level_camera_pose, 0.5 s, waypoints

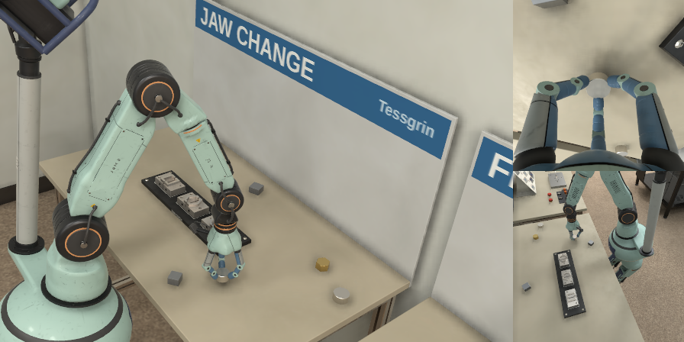R -11 1088 1233, 0 100 0, 79 0 61, 32, tips 0 -24 146, 20 12 147, -21 12 146. Base. Camera 1128, 4 53 85, 100 -7 0
R497772558500600500579500561032t500500500i500500500m500500500 B500500500

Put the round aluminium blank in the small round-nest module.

R497766559500600500579500561017t500515493i480488489m520489489
